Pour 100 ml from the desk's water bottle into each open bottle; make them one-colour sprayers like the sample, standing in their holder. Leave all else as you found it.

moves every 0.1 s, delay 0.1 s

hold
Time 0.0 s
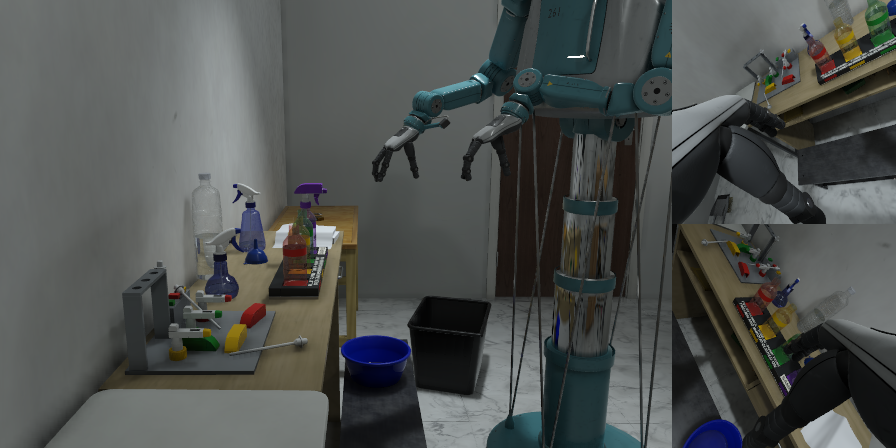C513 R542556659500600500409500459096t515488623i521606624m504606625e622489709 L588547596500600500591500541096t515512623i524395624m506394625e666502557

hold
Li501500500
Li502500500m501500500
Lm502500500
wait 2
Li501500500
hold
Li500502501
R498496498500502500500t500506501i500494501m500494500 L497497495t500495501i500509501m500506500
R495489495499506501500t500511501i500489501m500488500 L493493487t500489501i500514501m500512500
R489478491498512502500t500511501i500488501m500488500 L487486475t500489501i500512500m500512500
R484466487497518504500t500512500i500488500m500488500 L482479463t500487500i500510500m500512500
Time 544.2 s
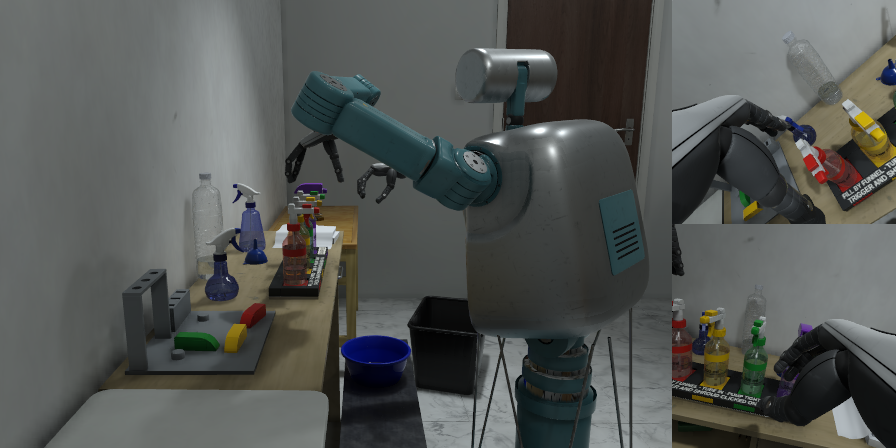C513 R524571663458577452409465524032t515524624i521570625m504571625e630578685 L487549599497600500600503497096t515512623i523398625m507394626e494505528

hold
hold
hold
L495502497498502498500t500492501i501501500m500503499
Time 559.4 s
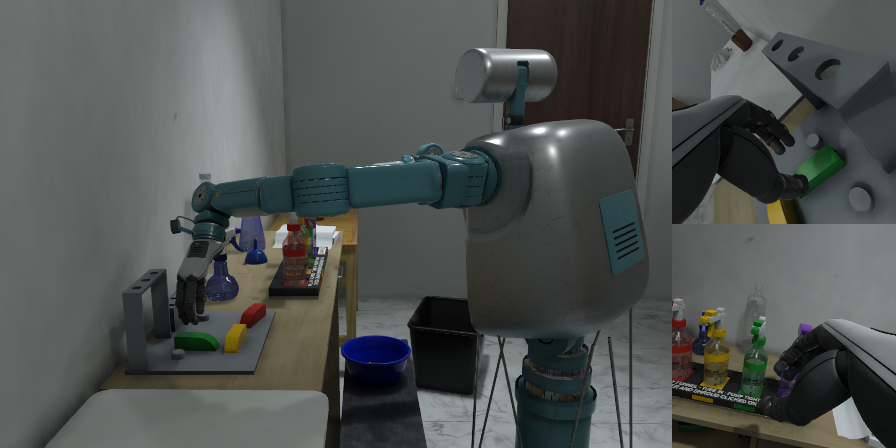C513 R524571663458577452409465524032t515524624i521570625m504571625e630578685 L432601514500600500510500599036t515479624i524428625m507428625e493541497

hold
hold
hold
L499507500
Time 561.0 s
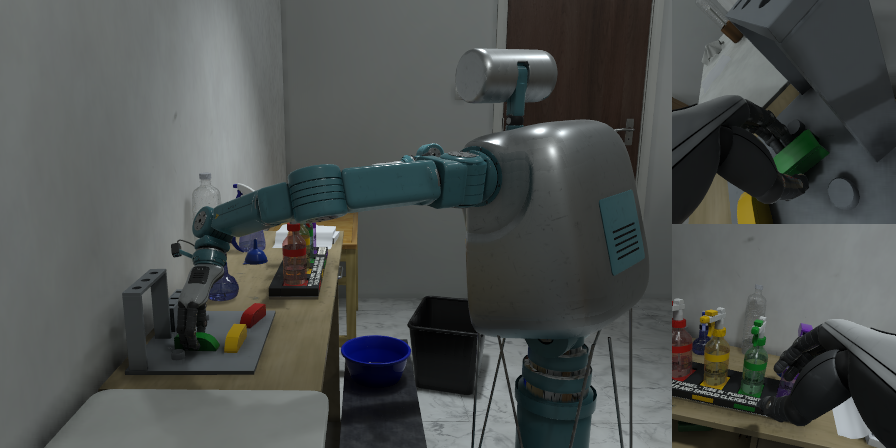C513 R524571663458577452409465524032t515524624i521570625m504571625e630578685 L431613514500600500510500599035t515479624i524428625m507428625e492543500

Li500504500
Lt500496500i500504500m500505500
Lt500497500i500504500m500505500
Lt500497500i500504500m500505500
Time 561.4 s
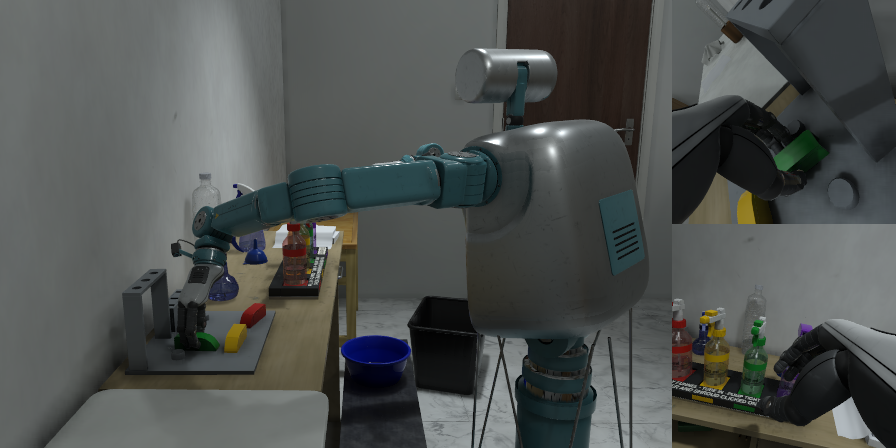C513 R524571663458577452409465524032t515524624i521570625m504571625e630578685 L431613514500600500510500599025t515473624i524433625m507434625e492543500

Lt500497500i500504500m500505500
Lt500501500i500505500m500499500
Lt500495499i500502499m500502499
Lt501484496i499506498m499507497
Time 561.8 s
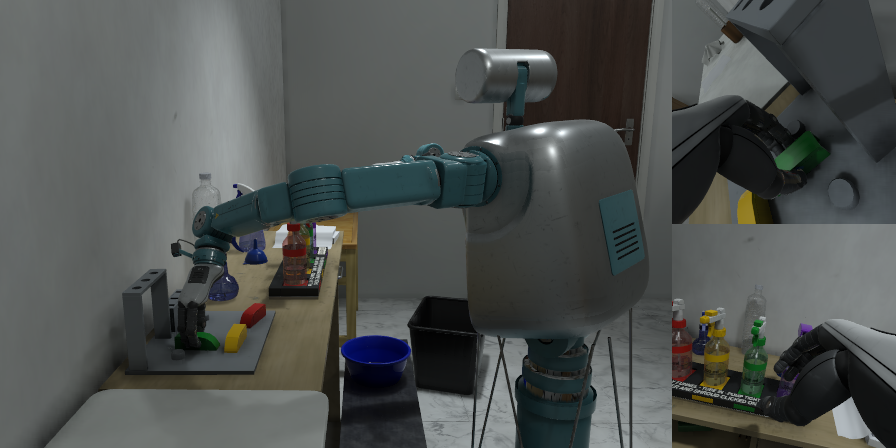C513 R524571663458577452409465524032t515524624i521570625m504571625e630578685 L431613514500600500510500599023t515474624i524437625m507436625e492543500

Lt503473491i498510496m499512495
Lt503472490i498512496m499513494
Li498514496m499514494
hold
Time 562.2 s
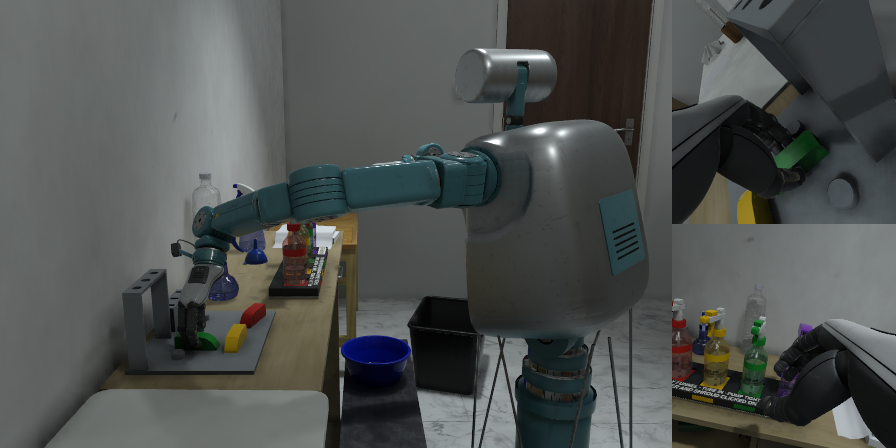C513 R524571663458577452409465524032t515524624i521570625m504571625e630578685 L432613514500600500510500599019t515471624i523436625m506437625e492543500

hold
hold
hold
hold
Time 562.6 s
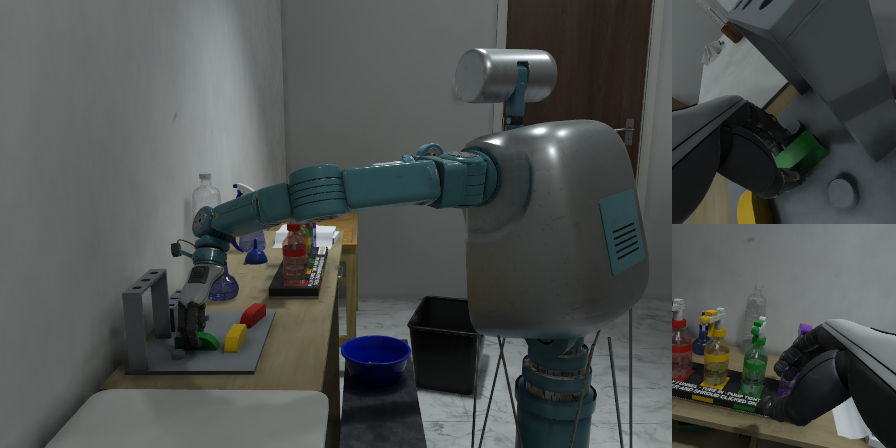C513 R524571663458577452409465524032t515524624i521570625m504571625e630578685 L431613514500600500510500599019t515471624i523437625m506437625e492543500

hold
hold
hold
hold
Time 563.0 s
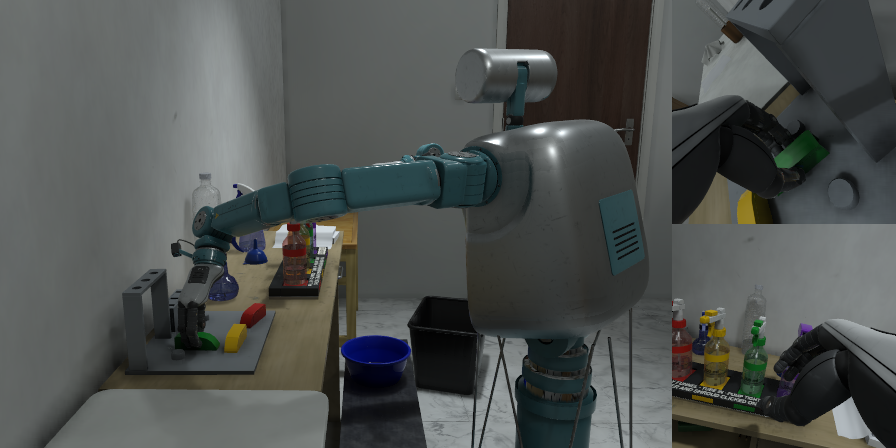C513 R524571663458577452409465524032t515524624i521570625m504571625e630578685 L431613514500600500510500599019t515471624i523437625m506437625e492543500

hold
hold
hold
hold
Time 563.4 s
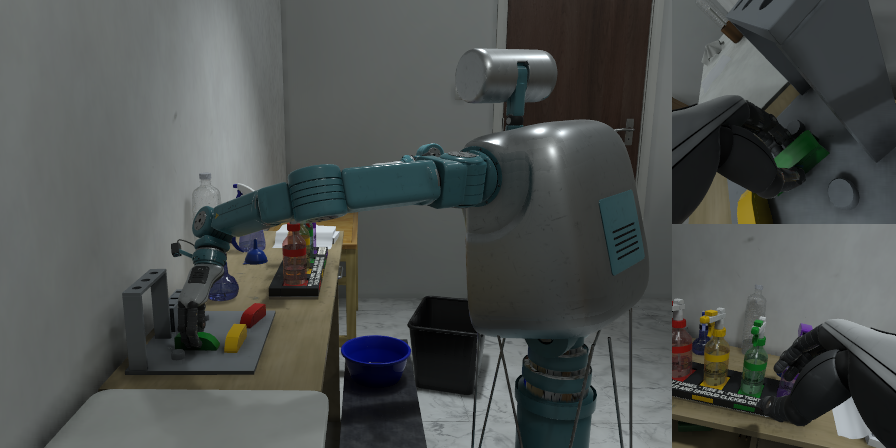C513 R524571663458577452409465524032t515524624i521570625m504571625e630578685 L431613514500600500510500599019t515471624i523437625m506437625e492543500

hold
hold
hold
hold
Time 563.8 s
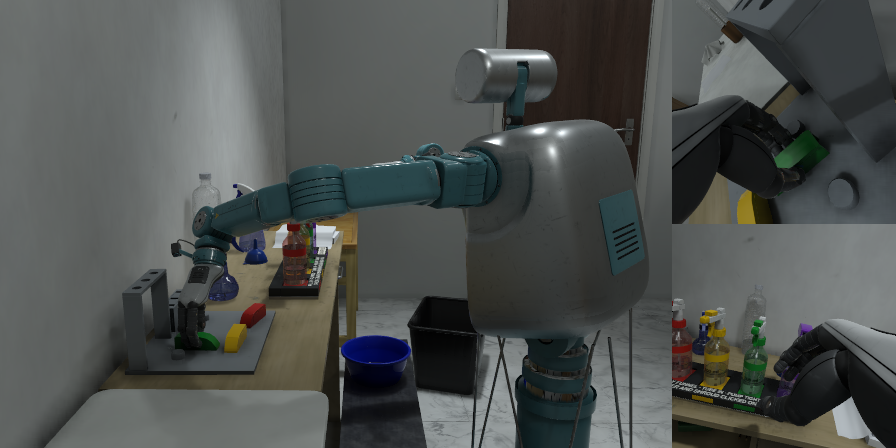C513 R524571663458577452409465524032t515524624i521570625m504571625e630578685 L431613514500600500510500599019t515471624i523437625m506437625e492543500

hold
hold
Lt501473490i498514495
hold
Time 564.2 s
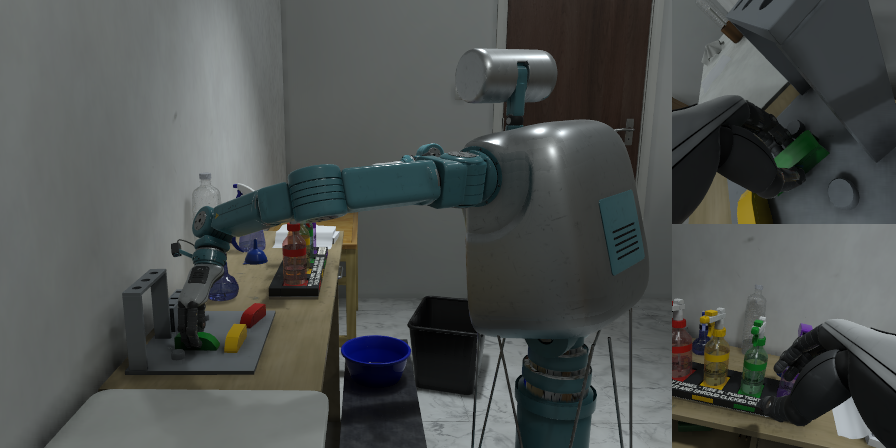C513 R524571663458577452409465524032t515524624i521570625m504571625e630578685 L431613514500600500510500599019t515471624i523437625m506437625e492543500

hold
hold
hold
hold
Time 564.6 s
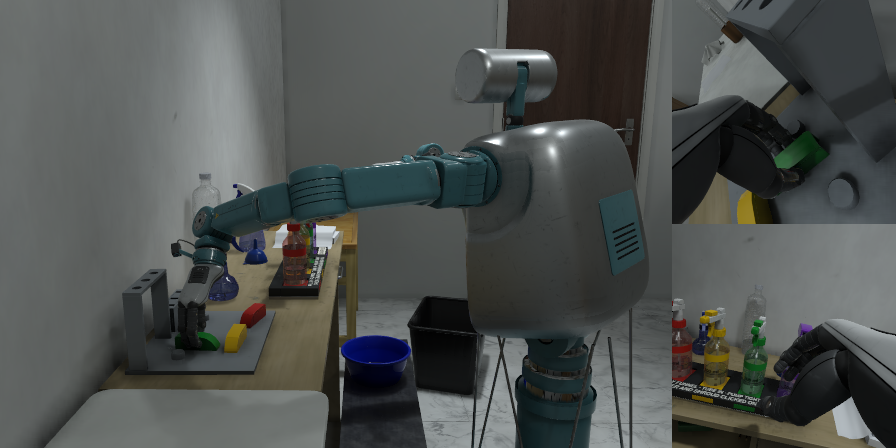C513 R524571663458577452409465524032t515524624i521570625m504571625e630578685 L432613514500600500510500599019t514471624i523437625m506437625e492543500

hold
hold
hold
hold
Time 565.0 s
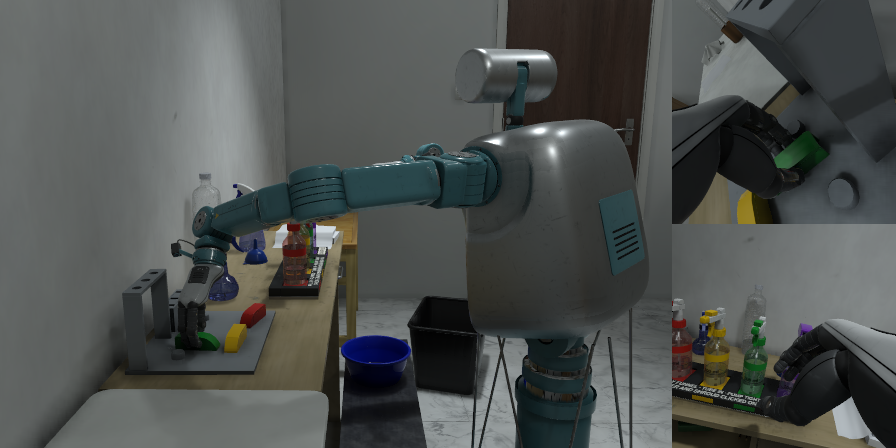C513 R524571663458577452409465524032t515524624i521570625m504571625e630578685 L431613514500600500510500599019t514471624i523437625m506437625e492543500

hold
hold
hold
hold
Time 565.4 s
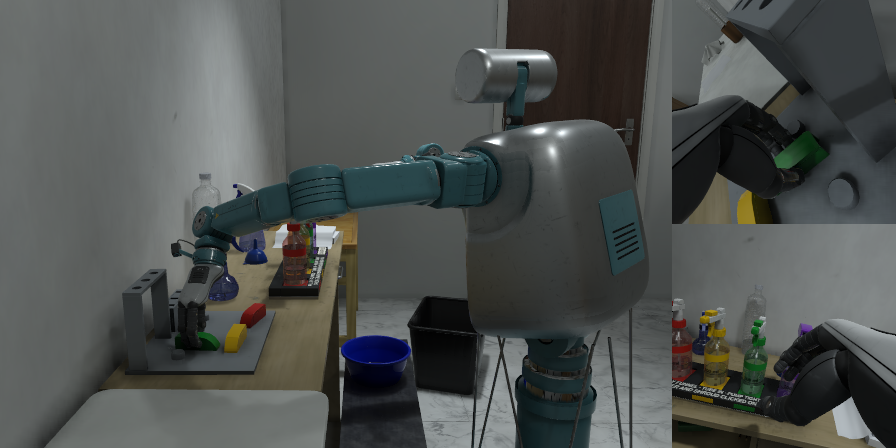C513 R524571663458577452409465524032t515524624i521570625m504571625e630578685 L431613514500600500510500599019t514471624i523437625m506437625e492543500

hold
L500491500
L500481501500501499500
L501474508502505498500
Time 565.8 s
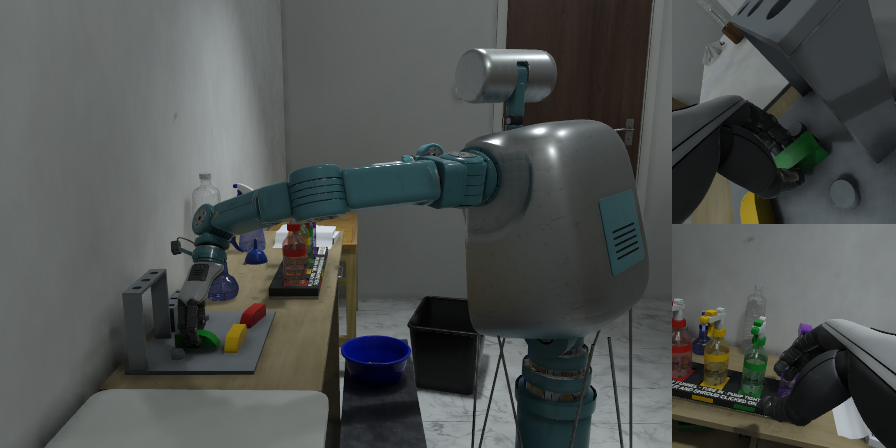C513 R524571663458577452409465524032t515524624i521570625m504571625e630578685 L431610514500600501511499599019t514471624i523437625m506437625e492542499

L502472519504510496500
L503474533506517492500
L505477545508523490500
L508477553509528489500
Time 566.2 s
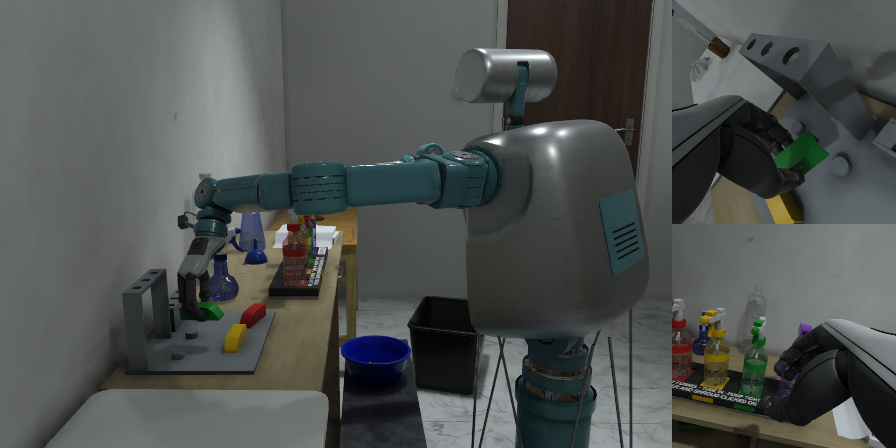C513 R524571663458577452409465524032t515524624i521570625m504571625e630578685 L433599527511599508532489594019t514471624i523437625m506437625e492539500

L510475556509530489500e493487517
L512472557509531490500e493485519
L514470557510532491500
L517469555509532492500
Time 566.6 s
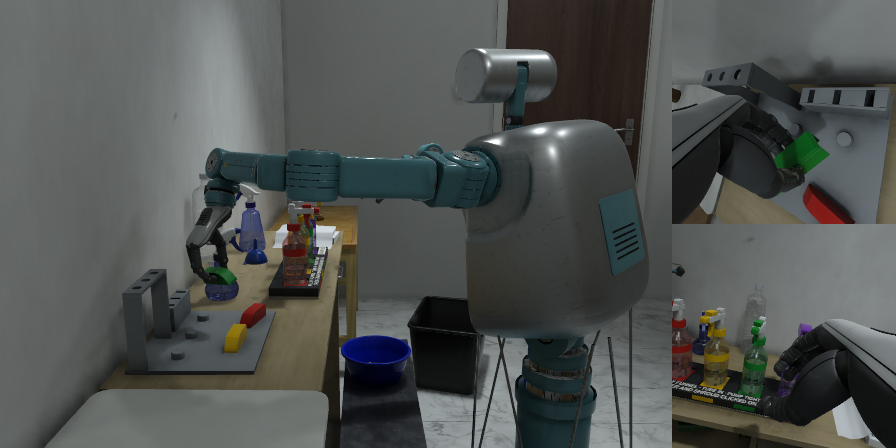C513 R524571663458577452409465524032t515524624i521570625m504571625e630578685 L438587551529595512567471569019t514471624i523437625m506437625e489534507

L518468554509532493500
L520466553509532494500
L521465551508532495500
L522465550508533496500e498484523
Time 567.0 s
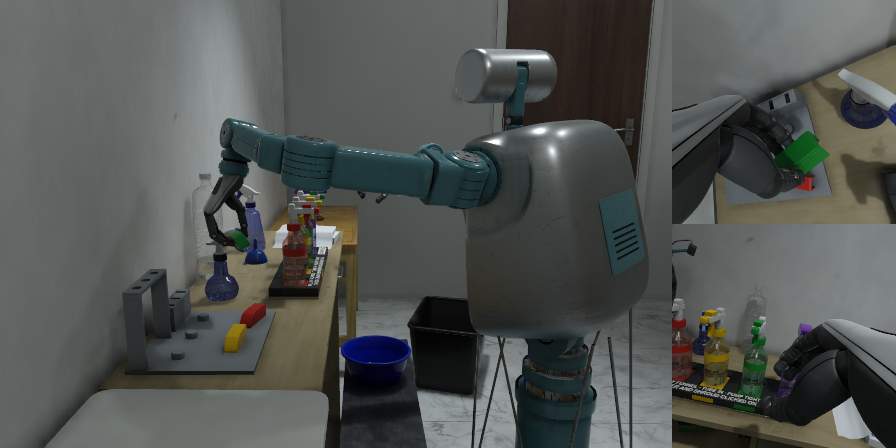C513 R524571663458577452409465524032t515524624i521570625m504571625e630578685 L446573573542591506587458528019t514471624i523437625m506437625e487529516

L524465550508533497500e499483524
L525464550509533499500t503473490m500513495e500484525
L526464549509534500500e501486526
L527464548509534501500e502486528
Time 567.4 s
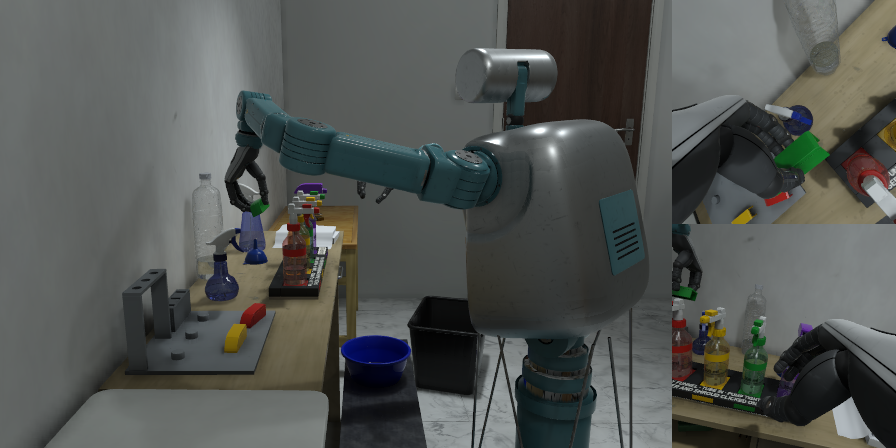C513 R524571663458577452409465524032t515524624i521570625m504571625e630578685 L455558594544590496587456479019t514471624i523437625m506437625e486523527

L529465547509534503500e503486529
L529466547509533504500
L529469546509533505500
L530473545509533506500
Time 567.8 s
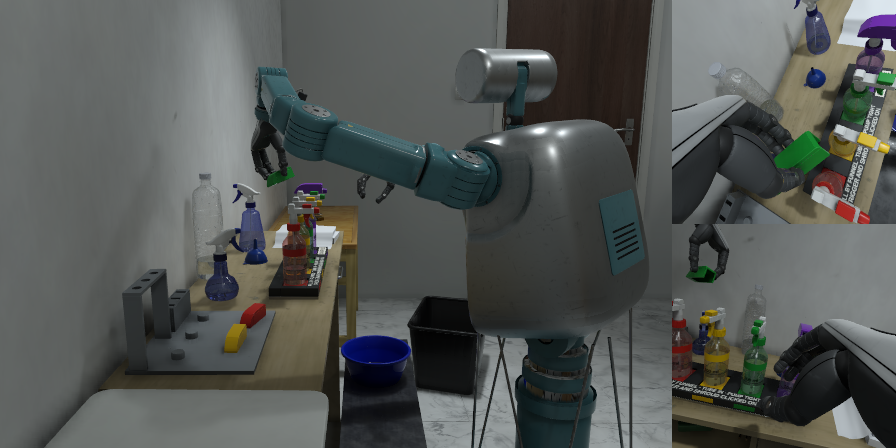C513 R524571663458577452409465524032t515524624i521570625m504571625e630578685 L467544614534593488568466435019t514471624i523437625m506437625e488517539

L529476544510533507500
L528481544511533508500
L525490543511532509500e507498526
L520505541510530509500e505505522
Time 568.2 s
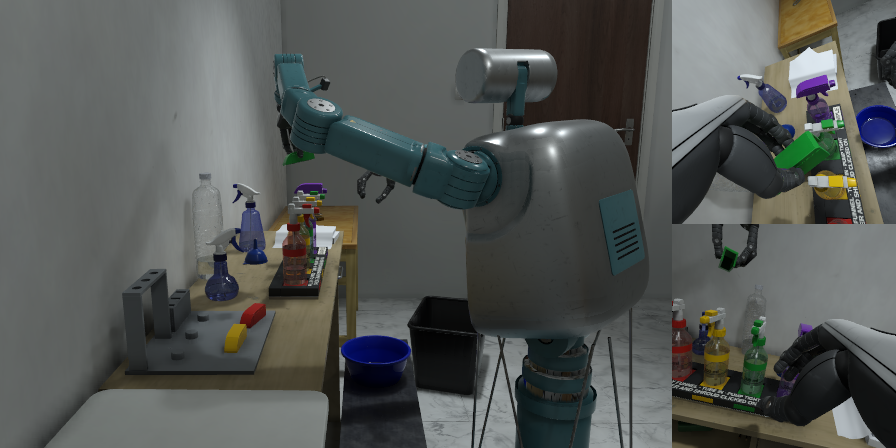C513 R524571663458577452409465524032t515524624i521570625m504571625e630578685 L477536633517598489532484407019t514471624i523437625m506437625e491515552

L513520538510527509500e501514519
L504537531509522508500e496523511
L497545524507517507500
L495539516505512505500
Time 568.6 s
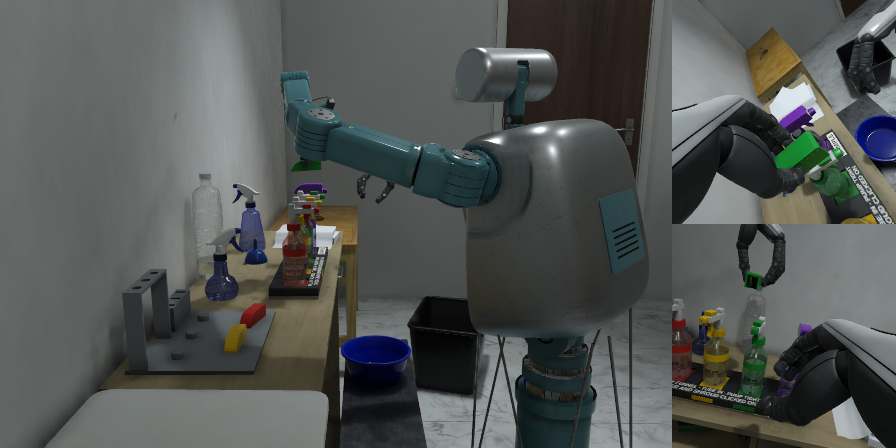C513 R524571663458577452409465524032t515524624i521570625m504571625e630577684 L479549646502600497501497400019t514471624i523437625m506437625e490523558

L496527511503507503500
L497513506502503501500
hold
Lt504473490
